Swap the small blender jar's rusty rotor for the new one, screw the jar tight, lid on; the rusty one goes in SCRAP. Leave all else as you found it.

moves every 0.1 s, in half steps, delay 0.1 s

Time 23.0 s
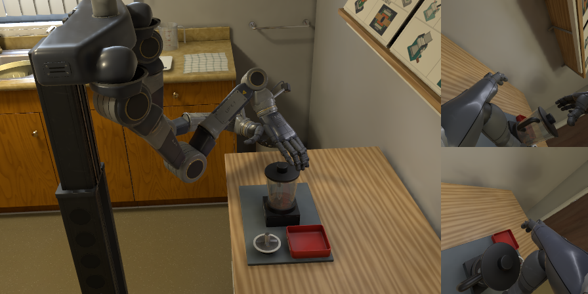C529 R541672537500600500560500420096t515464607i521630607m504630608r487631605l469624585e471662519 L538687585505500400400500495096t515536606i521370607m504370608r487369605l469376585e443676596

R496498496
hold
hold
hold
R498524500t500505505i500494505m500495505r500494505l502495506 L508498488500506500500t500495506i500508507m500508507r500508507l502507508
R498548502 L520500474500514500500t500488510i500512510m500512510r500513510l502511511
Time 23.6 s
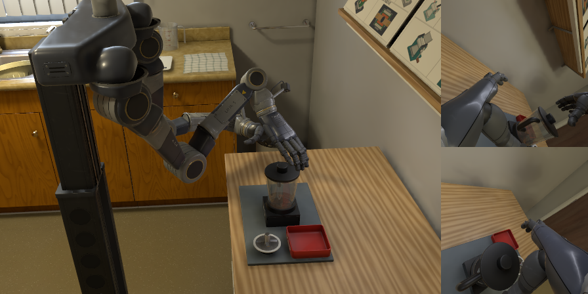C529 R541674537500600500560500420096t515464607i521629608m504630609r487630606l470623586e470663518 L538687584504500400400500496096t515535607i521371608m504371609r487370606l470377586e444675597

R498558500m500494505r500494505l502495505 L530508458500520500500i500513510m500512510r500513510l502511511
R500552498t500503502i500495504m500494504r500494504l501495505 L534518448500522500500t500491506i500512508m500512508r500512508l501505504
R498532498t500503502i500495504m500494504r500495504l501496504 L526530444500520500500t500495503i500506504m500505503r500505503l500504503
R496510498t500503502i500495504m500495504r500495504l500496503 L516538448502514500500t500496502i500505503m500505503r500504503
Rt500503502i500495504m500495504r500496503l500495504 L504534460t500496502
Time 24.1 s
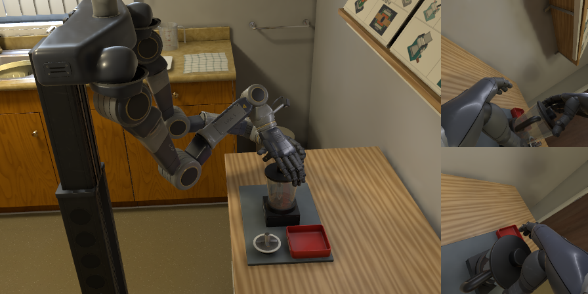C529 R541685537500600500560500420096t515471613i521620615m504620617r487621613l472615594e467666515 L545694571485500401401500515096t515521618i521387620m504386621r487386617l472392600e457672602

Rt500503502i500495504m500495504r500495504l500495504 L496526474t500498502m500501501
R498500498t500504502i500494504m500494504r500495503l500496504 L496514486500500500500t500495501i500507502m500504501r500501500
Rt500504503i500493504m500494503r500495503l500495504 L498504494t500502499i501500500m500501500
Rt500505503i500493504m500494503r500494503l500496503 Lt500499500i500498499l500498498
Rt500505503i500494504m500495503r500495503l500492505 Lt500501500i500496499
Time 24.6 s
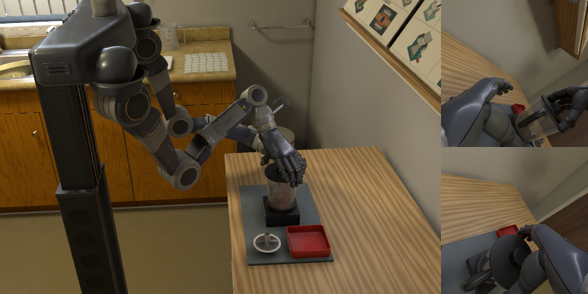C529 R541685537500600500560500420096t515476617i521612621m504612622r488614618l472608600e466666515 L545697567484500401401500516096t515518619i521391622m504389622r488388618l472393600e458672602

Rt500505503i500494503m500495503r500496503 Lm500499500
R496500498t500504502i500493503m500495502r500496502 Ll499498499
Rt500506503i500498501m500495501r500495502
Rt500506503m500495500r500494501
Rm500495500 Ll500498498
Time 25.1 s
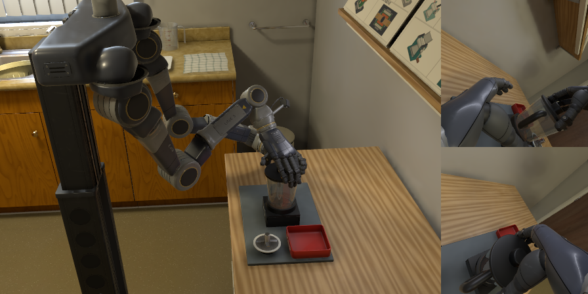C529 R541685537500600500560500420096t515485621i521607624m504604625r488605622l472601604e466666515 L545698567485500401401500515096t515518620i521388621m504388622r488388618l472392600e458672601

R498502500t500504502m500495500r500495500l500504498
Rt501500500m500495500r500495500 Ll500498498
Rt501502501i500498501m500499500 Ll499498498
Rt501515504i500492503m500497501l501500500 Ll499498499
R498502498t500529505i500485504m500494501r500499500l500499501
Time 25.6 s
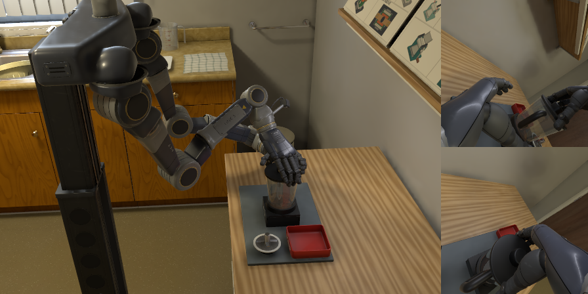C529 R541685537500600500560500420096t515484622i521607624m504601625r488599622l472605602e466666515 L545698567485500401401500515096t515518620i521388621m504388622r488388618l473393601e458672601

Rt500537505i499480505m500490501l500498501
R498504498500498500500m500489500 Ll500498498
R498504496500484500500t500536504i499477505m500485500r500495501
R498504498500464500500l500502499
R496504498500438500500t496537504m502486500
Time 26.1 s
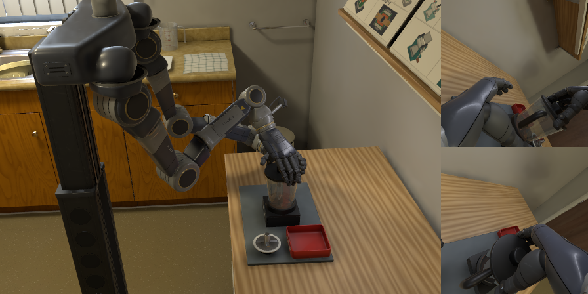C529 R541685537500600500567500425096t519489623i520606624m502600625r487597622l472603603e466666514 L545698568485500401401500515096t515518620i521388621m504388622r488388618l473393600e458672602

R496504500500414500500t492538504i502478505m503488500r501498500 Ll499498499
R496504502498402500500t488538503l500499501
R494506502498398500500 Ll499498498
R492506500500396500500 Ll500498499
R492504496500396500500t498537504m501486500r500496500
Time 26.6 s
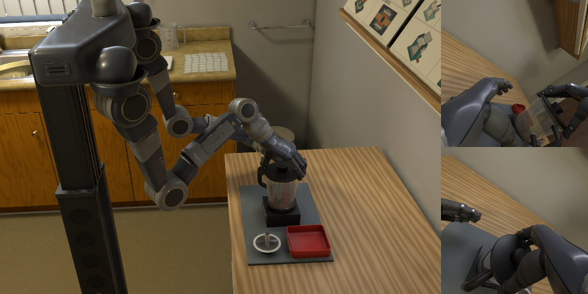C529 R540685538499600500600501507096t511489623i522606624m504601625r488599622l472604603e457673499 L545698568485500401401500515096t515518620i521388621m504388622r488388618l472392600e458672602

R492504494500398500500
R492504494500398500500t502536504r500495501
R492504494500398500500
R494504494500400500500
R494504494500400500500
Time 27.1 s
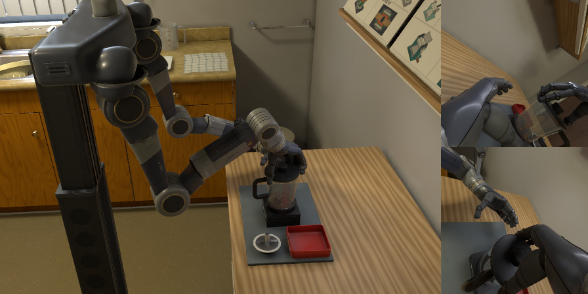C529 R539685537500600500559500580096t512489623i522606624m504601625r488599622l472604603e461673497 L545698567485500401401500515096t515518620i521388621m504388622r488388618l472390599e458672602

R494504494500398500500t503536504i498478504
R494504492500398500500e576464509
R496504492500402500500
R496504494500416502500
R496504492500430502500
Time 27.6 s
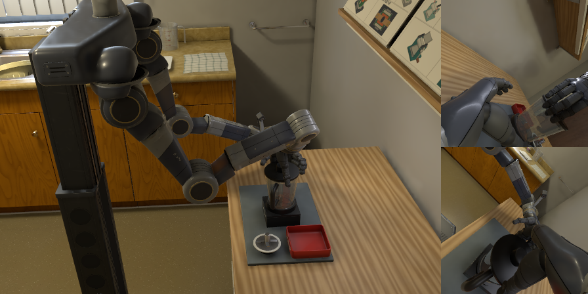C529 R539685536501600500472501596096t513489623i521604625m504600625r488598622l472604603e480664498 L545698568485500401401500515096t515518620i521388621m504388622r488388618l472390599e458672602

R496502494502436500500e550466488
R496502496502434500500e556460462
R496502494500432502500t503537504i499481504e564446448
R498504494500432502500e566436456
R498504494500426502500e566422472
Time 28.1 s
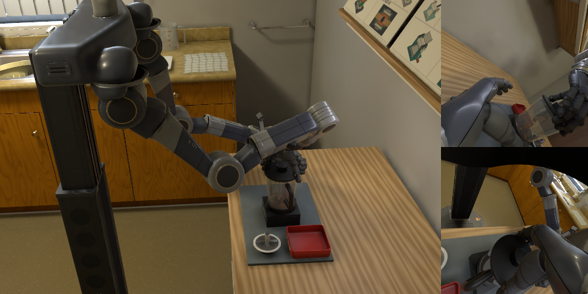C529 R539685536501600500420501560096t514488623i521604625m504600625r488597622l472604603e496653492 L545698567485500401401500515096t515518620i521388621m504388622r488388618l472390599e458672601

R498504494500418502500e564408490
R498504492500428502500e548420504
R498504492502448502500e530442512
R498504492502470502500t500537504r500497500e516466512
R498504494500488500500
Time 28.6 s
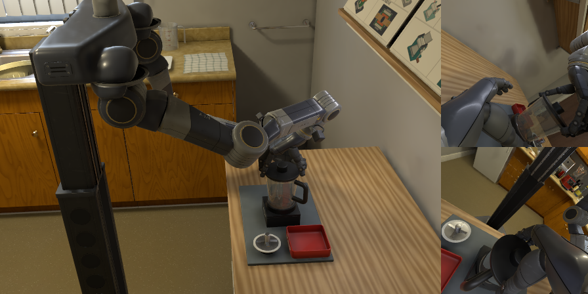C529 R540685536500600500400500503096t515488623i521604625m503600625r488597622l472604603e510632489 L545698568485500401401500515096t515518620i521388621m504388622r488388618l472390599e458672601

R496504494
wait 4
L498498496
hold
L498498496
hold
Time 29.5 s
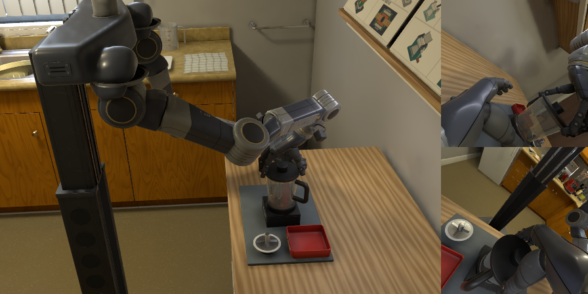C529 R540685535500600500400500502096t515488623i521604625m503600625r487597622l472604603e510632489 L545697567485500401401500515096t515518620i521388621m504388622r488388618l472390599e458672601

hold
Rt499524504i500488503m501491500
R496506496t500505502i500497501m500498500r500499500
Rt500499500i500501500m500501500r500501500l500501499
R496506496500498500500t500498499i500502499m500503500r500503500l500503498
R498502496t501499499i500503499m500504500r500504500l500504497
R498498496500502500500t501498498i500505497m500507499r500508500l500506496
R498488498500514500500t501490494i500512493m501513494r500519492l500509493
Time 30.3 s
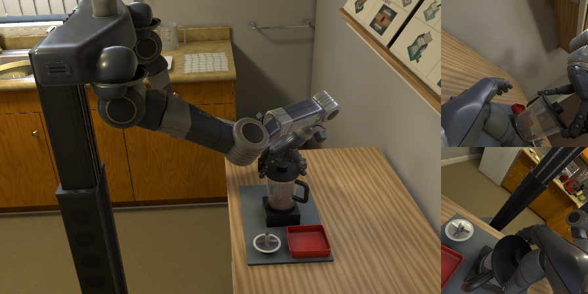C529 R540685535500600500400500501096t514483621i521607624m503602625r487600622l472606601e510632490 L545698567485500401401500515096t515518620i521388621m504388622r488388618l472390599e458672601

R496484498500532500500t500486490i500510493m501512493l500509493
R496488500500562500500t502491495m501511494l500505496
R498496498500590500500t501500500i501506495m500506497r500504498e474542434
R498500498500602498500t498503502i500501499
R498500498502606500500t499502500
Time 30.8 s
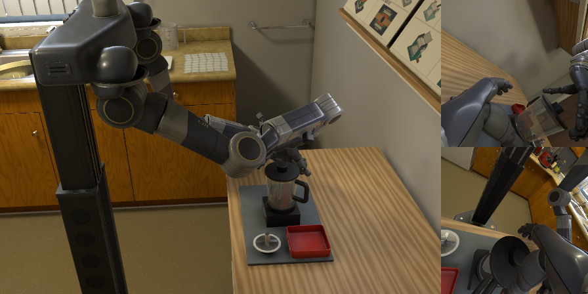C529 R540683535500600499411500546096t516472615i521619616m504618618r487619614l472616594e507638480 L545697567485500401401500515096t515518620i521388621m504388622r488388618l472390599e458672601

R498500498502606500500t500501500 L498498498
R498500500500606500500
R498500502500606500500e426560467
R498500502500606500500
R498500502500606500500
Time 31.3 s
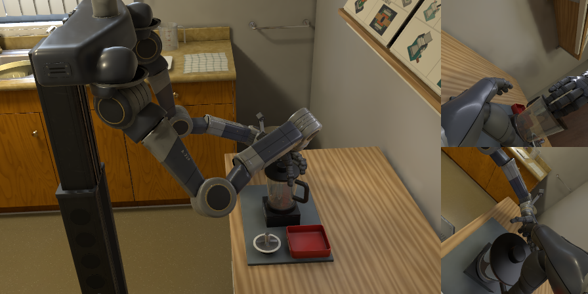C529 R540683535500600500502500600096t515475616i521618617m504619618r487619614l472616594e484659465 L545697567485500401401500515096t515518620i521388621m504388622r488388618l472390599e458673601

R498500502500604500500
R498500502500604500500
R498500502500606500500
R496500502498606500500
R498502500498606500500
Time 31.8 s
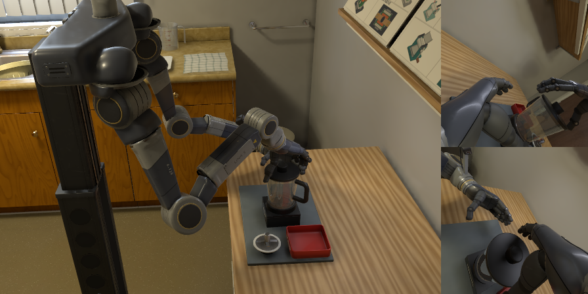C529 R541683535500600501580500559096t515475616i521618617m504619618r487619614l472616594e471668471 L545697567485500401401500515096t515518620i521388621m504388622r488388618l472390599e458672601

R498502500498606500500
R498502502498606500500e550480550
R500502502496606500500
R500500500496600502500
R496500502498572502500
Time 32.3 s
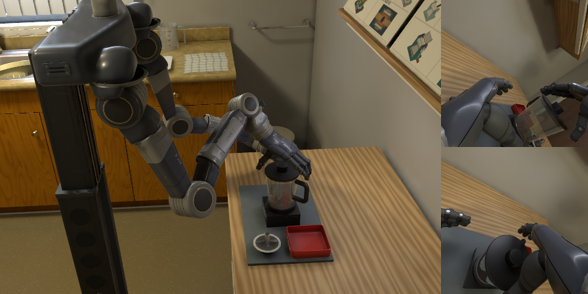C529 R541683535500600501593500463096t515475616i521618617m504619618r487619614l472616594e479666484 L545697567485500401401500515096t515518620i521388621m504388622r488388618l472390599e458672601

R496498502498544500500
R498496500498530500500e504496540
R498498500500528500500e474508560
R496500500500528500500e457510572
R496502498498526502500e459504570
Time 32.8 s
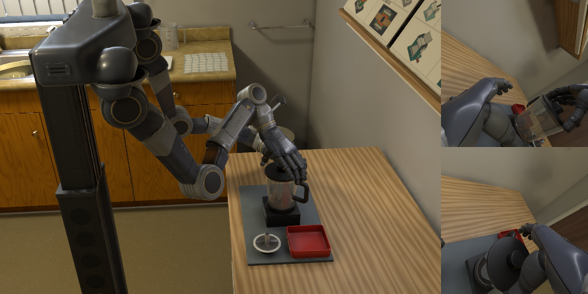C529 R541683536501600501563500423096t515475616i521618617m504619618r487619614l472616594e478665502 L545697567485500401401500515096t515518620i521388621m504388622r488388618l472390599e458672601

R498502498498528500500e470498564
R500500498500534500500e473488568
R498498498500544500500e475476580
R498500498500552500500e481464584
R498500498500554500500e489456580
